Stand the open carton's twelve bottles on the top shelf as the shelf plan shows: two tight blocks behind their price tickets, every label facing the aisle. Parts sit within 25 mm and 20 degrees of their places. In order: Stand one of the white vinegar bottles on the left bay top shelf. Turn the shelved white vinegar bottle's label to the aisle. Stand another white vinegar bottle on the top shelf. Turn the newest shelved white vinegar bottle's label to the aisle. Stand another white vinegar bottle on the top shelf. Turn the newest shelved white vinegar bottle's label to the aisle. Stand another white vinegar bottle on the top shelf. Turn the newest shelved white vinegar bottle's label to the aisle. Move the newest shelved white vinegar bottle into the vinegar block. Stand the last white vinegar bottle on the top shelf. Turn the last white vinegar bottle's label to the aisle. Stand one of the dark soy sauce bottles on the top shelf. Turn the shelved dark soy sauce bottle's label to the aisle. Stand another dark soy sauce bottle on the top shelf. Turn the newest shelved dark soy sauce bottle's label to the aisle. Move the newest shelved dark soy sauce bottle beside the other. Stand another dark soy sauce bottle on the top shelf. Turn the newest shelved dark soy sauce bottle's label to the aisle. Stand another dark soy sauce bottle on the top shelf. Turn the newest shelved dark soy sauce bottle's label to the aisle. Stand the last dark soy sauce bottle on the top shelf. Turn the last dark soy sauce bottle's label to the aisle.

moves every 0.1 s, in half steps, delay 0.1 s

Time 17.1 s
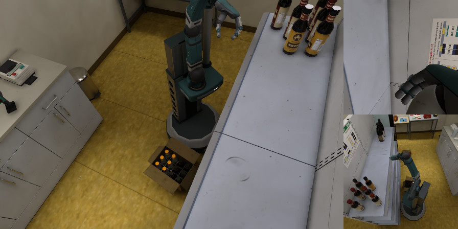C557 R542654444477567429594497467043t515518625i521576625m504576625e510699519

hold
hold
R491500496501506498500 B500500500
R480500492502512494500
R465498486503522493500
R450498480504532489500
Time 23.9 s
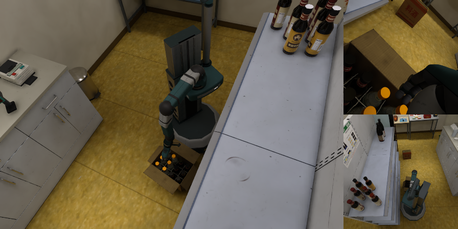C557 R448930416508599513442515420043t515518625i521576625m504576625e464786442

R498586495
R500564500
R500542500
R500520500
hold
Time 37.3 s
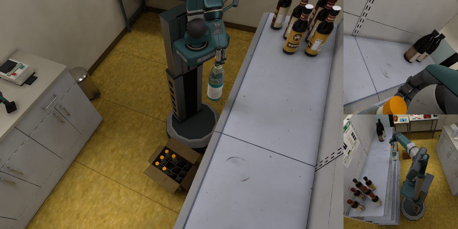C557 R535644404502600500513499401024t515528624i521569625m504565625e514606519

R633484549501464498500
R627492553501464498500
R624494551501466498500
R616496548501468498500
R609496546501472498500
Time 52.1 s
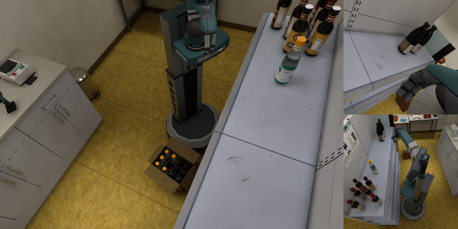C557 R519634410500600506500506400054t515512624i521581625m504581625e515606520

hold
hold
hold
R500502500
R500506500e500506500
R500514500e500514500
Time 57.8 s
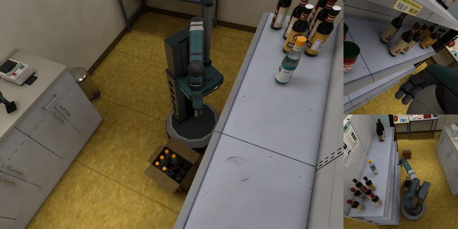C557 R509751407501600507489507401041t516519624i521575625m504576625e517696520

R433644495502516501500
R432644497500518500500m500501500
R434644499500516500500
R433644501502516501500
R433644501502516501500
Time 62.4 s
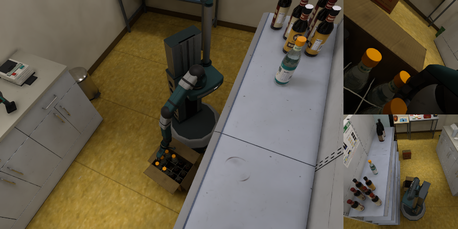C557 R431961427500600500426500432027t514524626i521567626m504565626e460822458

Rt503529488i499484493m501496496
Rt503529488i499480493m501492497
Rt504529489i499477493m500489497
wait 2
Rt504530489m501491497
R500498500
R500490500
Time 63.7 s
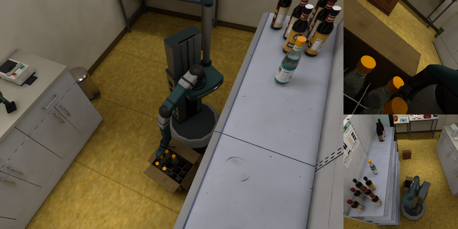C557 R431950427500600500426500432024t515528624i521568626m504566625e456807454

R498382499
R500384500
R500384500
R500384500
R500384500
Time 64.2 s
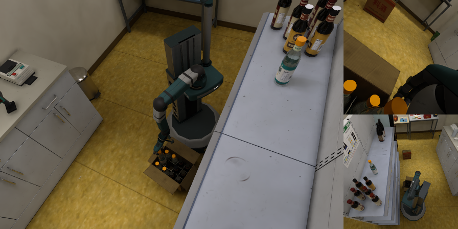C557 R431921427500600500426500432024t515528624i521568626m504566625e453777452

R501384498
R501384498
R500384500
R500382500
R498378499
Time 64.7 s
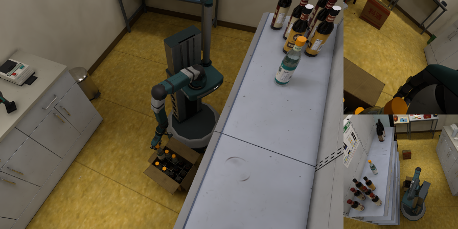C557 R431895427500600500426500432024t515528624i521568626m504566625e456754454

R498372499
R500368500
R500380500
R500406500
R500440500
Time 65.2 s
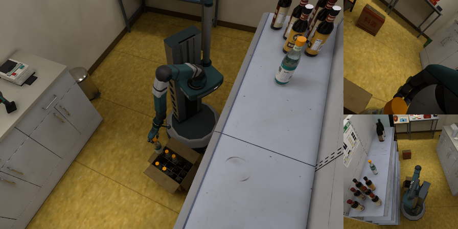C557 R431863427500600500426500432024t515528624i521568626m504566625e467726465

R501472498
hold
hold
hold
hold
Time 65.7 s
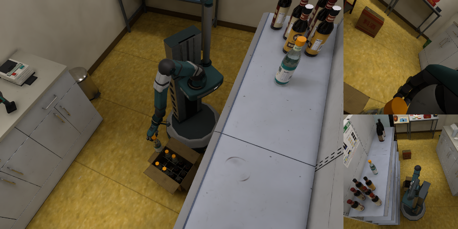C557 R431856427500600500426500432024t515528624i521568626m504566625e471720468

R500490500
R499482502e503484503
R499472502e501474503
R500464500e500464500
R500456500e502456501
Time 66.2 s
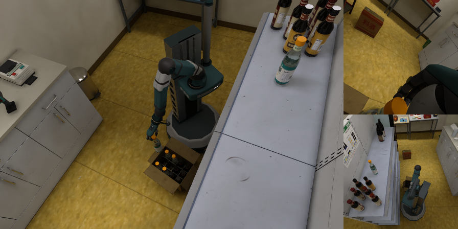C557 R431853427500600500426500432024t515528624i521568626m504566625e471716469

R500446500e505448504
R500438500e510442508
R500442500t505530489i499477492e508448507
R500450500e505452504
R500454500e503456503
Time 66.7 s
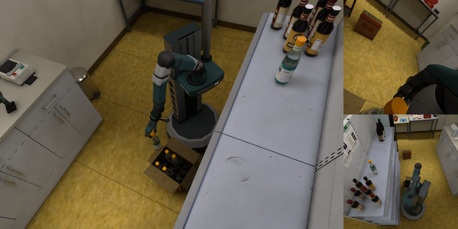C557 R431840427500600500426500432024t515528624i522568626m504566625e472703469

R500454500e503456503
R500456500e501456503
R501458503e500458500
R500454500e501456503
R500452500e503454503
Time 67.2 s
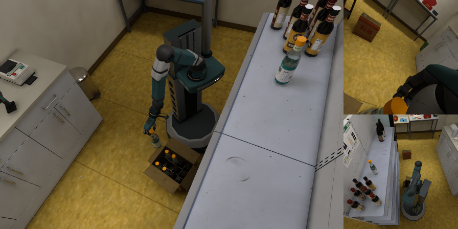C557 R431830427500600500426500432024t516528624i522568626m504566625e472693469

R500450500e503454503
R502454501e502456501
R500454500e502454501
R500452500e501454503
R500450500e503452503
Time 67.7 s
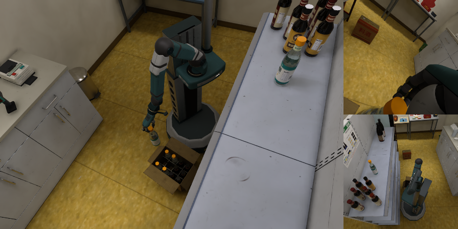C557 R431818427500600500426500432024t516528624i522568626m504566625e472681469

R502452501e501454503
R502450501e503452503
R499452502e503452503
R499452502e503454503
R500454500e502456501
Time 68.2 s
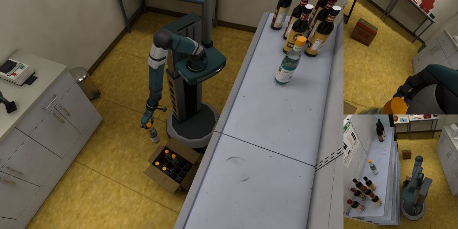C557 R431807427500600500426500432024t516528624i522568626m504566625e472670469

R500456500e500456500
R502462501e497460497
R502470501e497468497
R500480500e499484497
hold
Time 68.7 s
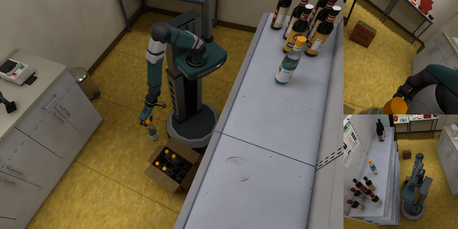C557 R431798427500600500426500432024t516528624i522568626m504566625e471662468

hold
hold
R505484498500498500500
R511474494500496500500
R518460488500494500500
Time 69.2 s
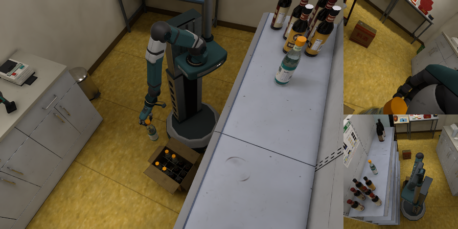C557 R431797426500600500427500432024t516528624i522568626m504566625e471662469

R522450483500494500500
R530436478500492500500t503530488i498477491
R538422474500490500500
R547406469500488500500
R553394465500486500500
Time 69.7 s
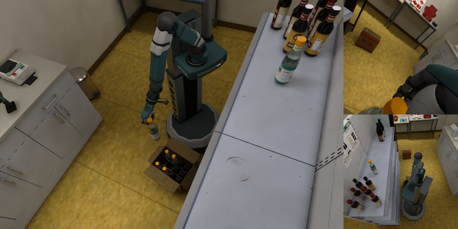C557 R439782421500600500432500426024t515527624i523567625m504566625e485650476

R560384464500484500500
R564378463500482500500
R569376463500482500500
R571374464499482497500
R572374466499484497500
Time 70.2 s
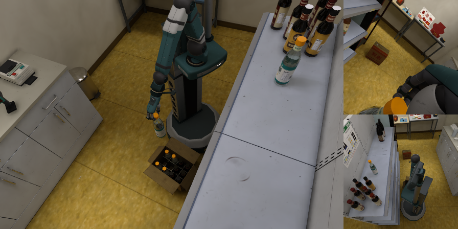C557 R452756413499600500443499418024t515527624i523567625m504566625e502640490

R571372468499482497500
R573374473500482500500
R573374473500482500500
R574374476501482498500
R575372478501482498500
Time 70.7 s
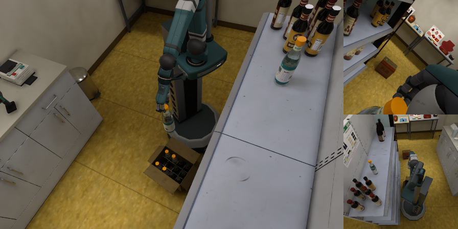C557 R472721405500600499458499409024t515527624i523567625m504566625e515637509

R576372481498482499500
R578372484498482499500
R576372487499482497500
R576372487501482498500
R576374492501482498500
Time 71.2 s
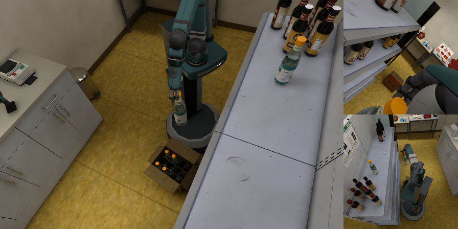C557 R490689401500600499473499404024t515527624i523567625m504566625e517637516

R578374494498482499500
R581378498498480499500
R586386500501480498500
R594398503501478498500
R598412507499476497500
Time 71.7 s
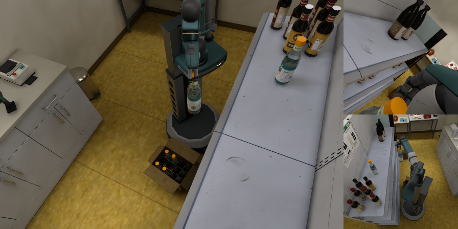C557 R508662400501600499489499401024t515527624i523567625m504566625e516637514

R603426513498474499500
R606440514501474498500
R608458515501474498500
R607472517501474498500
R605484518501474498500
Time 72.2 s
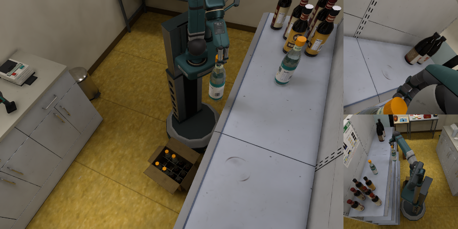C557 R533645403501600499512499401024t515527624i523567625m504566625e515637509

R603492517499474497500
R600496514499476497500
R592498511501478498500
R588498505501480498500
R585498502499482497500
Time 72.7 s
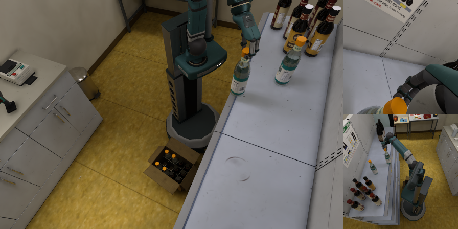C557 R559644407501600500535499406024t515527624i523567625m504566625e518637504

R583498503499482497500
R581498502500482500500
R581498502500484500500
R579500501501486498500
R576498504501486498500
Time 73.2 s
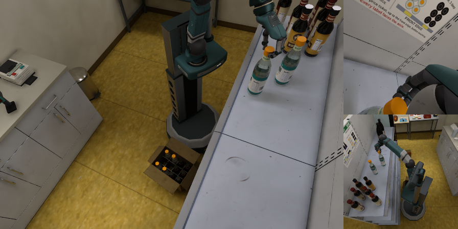C557 R577645406501600500548499412024t515527624i523567625m504566625e522638497

R569498506499486497500
R562498505499488497500
R552496505501490498500
R542496504500492500500
R535496503500494500500
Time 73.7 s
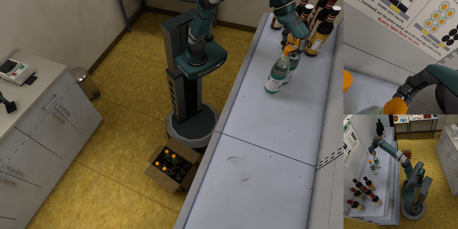C557 R595645407501600500558499418024t515527624i523567625m504566625e531641489

R524496505501496498500
R516496504
R507494503
hold
hold
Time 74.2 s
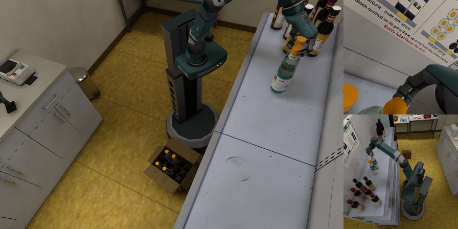C557 R600646407502600500560499420024t515527624i523567625m504566625e533642487

hold
hold
hold
R497494503
hold
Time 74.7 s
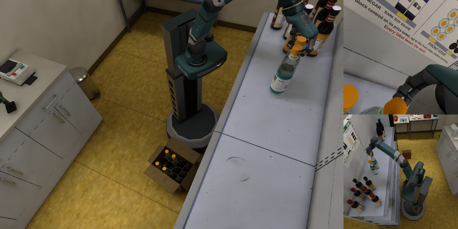C557 R600646407502600500560499420024t515527624i523567625m504566625e533642487

hold
hold
R499496502
Rt505530489i497476491m501491497
R501496503500498500500
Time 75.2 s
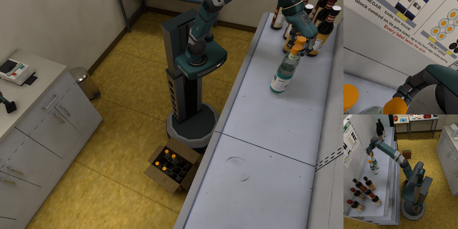C557 R600646407502600500560499420024t515527624i523567625m504566625e533642487

R503498503
R506502502500498500500t503531488i500477491m501493497
R508504501498498499500
R510504502498496499500t501531488
R509504504
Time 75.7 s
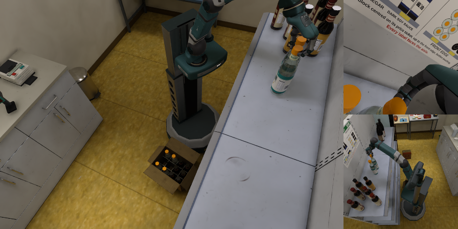C557 R601647407502600500561499421024t518527624i521567625m505565625e533642487

R507508503500498500500
R506508502500498500500
R503506503
R500504504
R499502504
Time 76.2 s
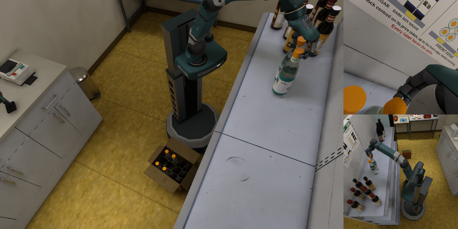C557 R604650407501600499562499422024t516527624i522567625m505566625e532641489

R497500501
hold
R500500500
Rt501530488
hold
R500494500
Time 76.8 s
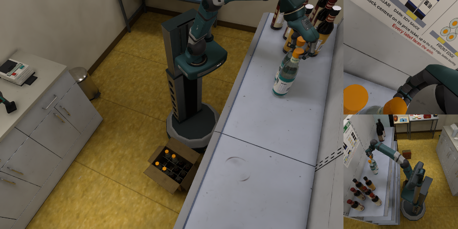C557 R603651407502600499562498422024t516527624i522567625m505566625e532641489

hold
hold
hold
hold
R497502501t501516496i499488497m500496499
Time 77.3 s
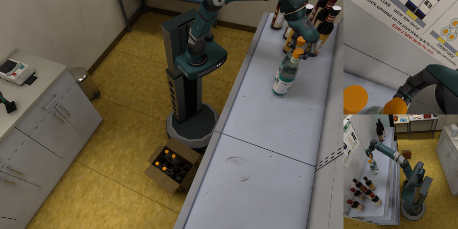C557 R604651407501600499562499422024t515527624i522567625m505566625e532641488

R497504501t501500500i500499500m500499500
R497504501t500498500i500502500m500502500
Rt500496500i500504500m500504500
R501496498t500490500i500510500m500511500
R500484500t500489500i499512500m500512500
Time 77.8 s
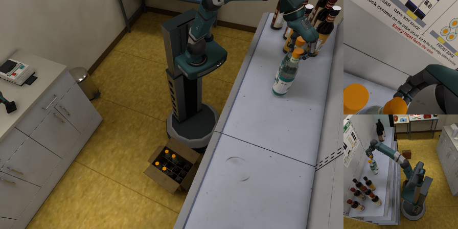C557 R603651407502600499562498422032t515523624i522571626m505569625e532641489

R497464501t500494499m500507500
R494450500t500498500i499501500
R472452489500506500500t500501500
R442464479502512501500i500497500
R402480472502520501500
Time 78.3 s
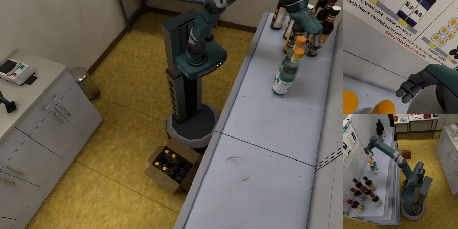C557 R600641406501600499560498420048t515515624i521579626m505578625e535644483

R373492467501526503500m499499500
R358498472503530503500
R354498478503530503500
R351500486503532503500
R349500496501532503500
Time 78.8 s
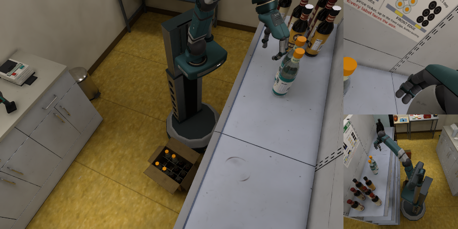C557 R567639400500600502539501408047t515516624i521578626m504578625e522639492

R347500506501534503500
R348500515503534503500
R350500526504534501500
R360500533504534501500
R386500532504528501500
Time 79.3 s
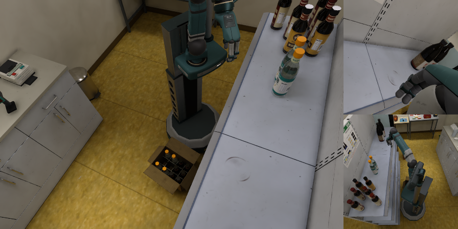C557 R534639404500600504513504401047t515516624i521578626m504578625e516637502

R421500525503518503500
R454500512501510503500
R479500504
hold
hold
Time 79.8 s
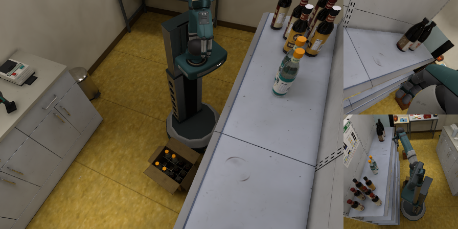C557 R517639409501600505497505400047t515516624i521578626m504578625e515637508

hold
hold
R498500499
R499500497
hold
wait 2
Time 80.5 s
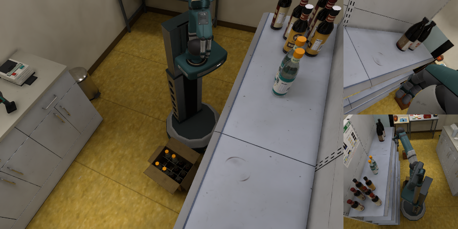C557 R517639409500600505497505400047t515516624i521578626m504578625e515637508

hold
R500506500
R500516500e500514500
R500526500e501528498
R500534500e499540497
R500544500e499542502
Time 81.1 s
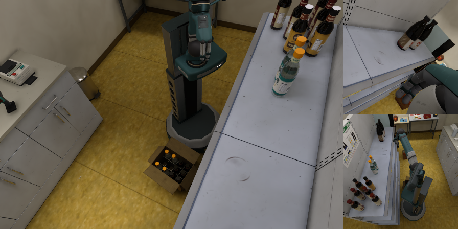C557 R517644409500600505497505400047t515516624i521578626m504578625e515642508

R500554500e500544506
R500552500e500542504
R500544500e499542502
R500542500e500542500
R500542500e500542500
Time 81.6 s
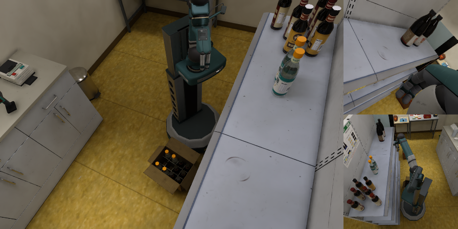C557 R517657409500600505497505400047t515516624i521578626m504578625e515653509

R500544500e500542500
R500540500e501542498
R500542500e501542498
R500540500e501542498
R500542500e500542500
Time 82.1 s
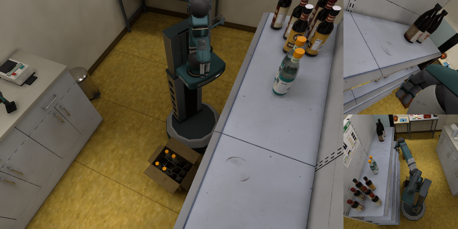C557 R517669409500600505497505400047t515516624i521578626m504578625e515664509

R500540500e501542498
R500544500e500542500
R500542500e501542498
R500542500e501542498
R500542500e501542498
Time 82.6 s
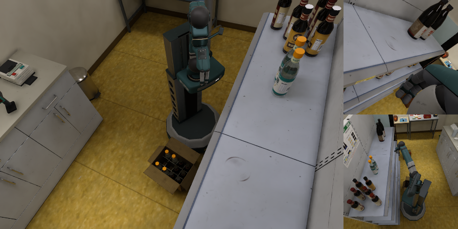C557 R517679409500600505497505400047t515516624i521578626m504578625e515673509

R500542500e501542498
R500540500e501542498
R500542500e501542498
R500540500e500542496
R500530500e499542491
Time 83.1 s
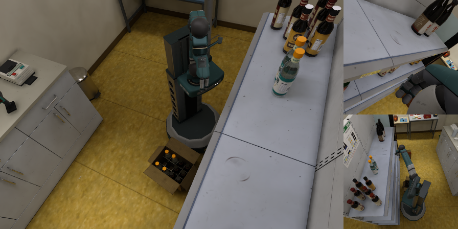C557 R517691409500600505497505400047t515516624i521578626m504578625e515687509

R500518500e499530491
R500508500
hold
hold
R496518500t500503500i500498500
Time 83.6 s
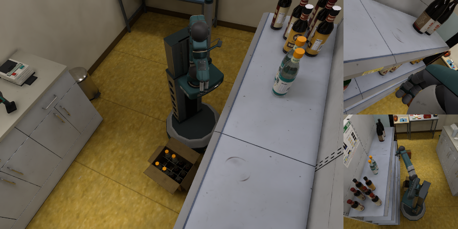C557 R517693409500600505497505400047t515516624i521578626m504578625e515691508

R489540500501500503500t501509499i500494499m500497500
R480572501t501504500i500497500m500499500
R474600500503502503500t500499500i500501500m500499500
R468620500503502503500i500502500
R463632500502502505500i500501500
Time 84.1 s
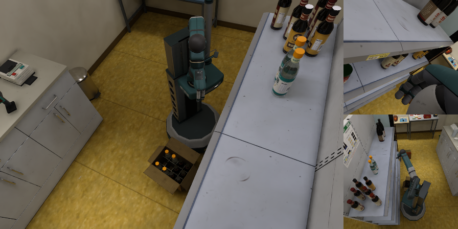C557 R511714409498600507496507400041t515519624i521576625m504576625e516691517

R461640502502502505500
R460642503502502505500
R460644503502504505500
R458644503502504505500
R459644505502502505500
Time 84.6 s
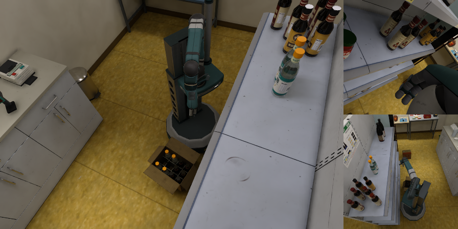C557 R502751410494599510493509401042t515518624i521576625m504576625e517692521

R459644505504502506500
R458644507505502504500
R458646507503502503500
R458644507502502505500
R460644508502502505500
